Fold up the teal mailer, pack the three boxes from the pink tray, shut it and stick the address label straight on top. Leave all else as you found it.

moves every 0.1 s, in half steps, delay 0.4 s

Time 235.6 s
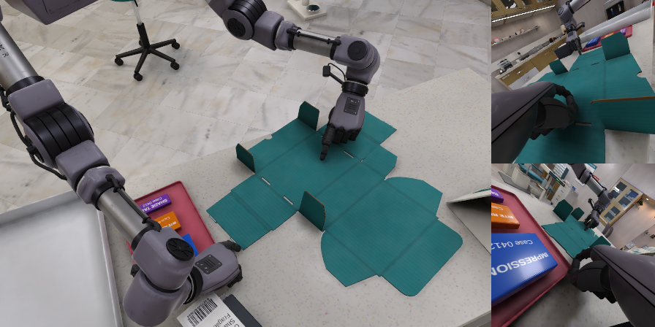C549 R478684331516598510562482577000t533578595i526608622m505541564r489537559l473536555e412612365 L545683422482598493527512596000t532422594i526390621m505460564r489463559l473464555e492622480

R513466513506502494500
R517468518507502493500i501507498
R518474519507500493500i501505498
R518478519507500493500i500501500
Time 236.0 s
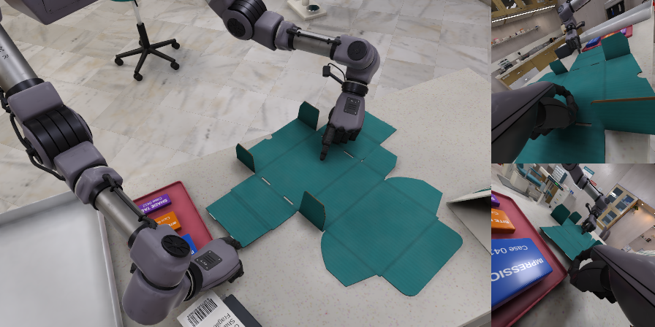C549 R478680333519597512561479577000t533578595i526604623m505541564r489537559l473536555e410614366 L545683422482598493527512596000t532422594i526390621m505460564r489463559l473464555e492622480

R514484514
R506492508503500498500
hold
Li499514504
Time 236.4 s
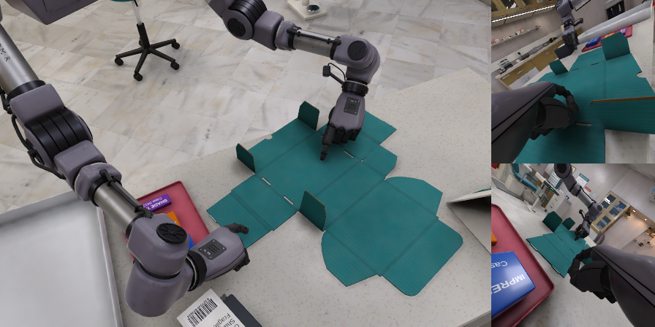C549 R483673337525595517560471575000t533578595i527611621m505541564r489537559l473536555e409617368 L545683422482598493527512596000t532422594i526390621m505460564r489463559l473464555e492622480

hold
R484510491496500505500
R462526472489500512500
R455538465485500517500
